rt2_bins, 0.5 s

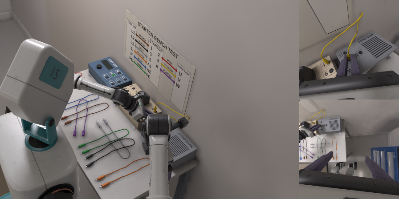R 384 -217 405, 22 17 -96, -13 -97 -20, 128. L 659 163 104, 70 -28 -66, -38 -93 0, 11. Base. Camera -58 -731 1309, 43 59 -68, 85 -51 10

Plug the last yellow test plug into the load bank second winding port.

0 128 128 128 128 128 128 0 127 129 114 129 133 129 255 128 128 128
